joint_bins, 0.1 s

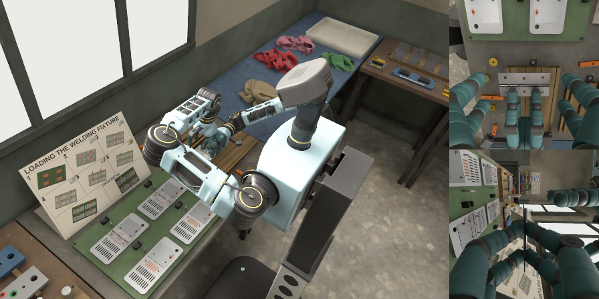R joints 53 60 -88 100 -3 51 55, 403 -72 165, -2 100 -2, -2 2 100, 0, tips 19 -6 130, 19 6 131, -19 6 130, -19 -6 130. L joints 103 9 -100 95 -78 82 84, 403 -46 208, 0 1 -100, 100 0 0, 87, tips 19 51 131, 19 -51 131, -19 -51 131, -19 51 131. Torso joints 766. Base. Camera -126 741 1139, 35 -62 -70, -81 -57 10

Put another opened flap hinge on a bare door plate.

128 128 128 128 128 128 128 0 128 128 128 128 128 128 128 128 128 128 128 128 128 128 128 128 128 128 128 198 128 128 128 128 128 128 128 128 128 128 128 128 128 128 128 128
